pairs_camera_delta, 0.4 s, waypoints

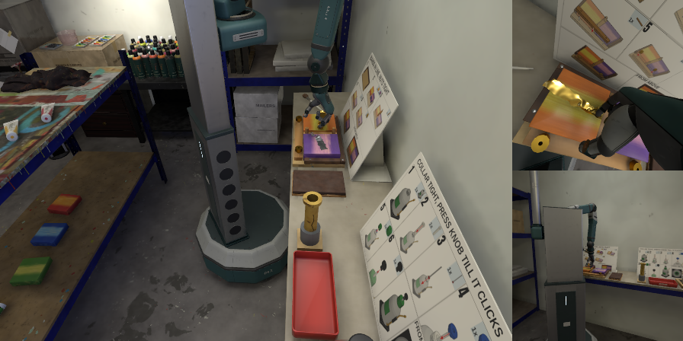R 228 -200 1246, -41 55 73, 81 58 2, 36, tips 15 11 125, 15 81 125, 6 44 74. Base. Camera 735, -6 -77 -64

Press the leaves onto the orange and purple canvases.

position x=-5 y=+2 z=-4 rotation rx=+0.4 ry=+0.5 rz=+0.9 grip=+4 thumb thumb_x=+0 thumb_y=+0 thumb_z=+0 index index_x=-2 index_y=+7 index_z=+0 middle middle_x=+0 middle_y=+0 middle_z=-1 | base forward=+0 left=+0 turn_left=+0.0
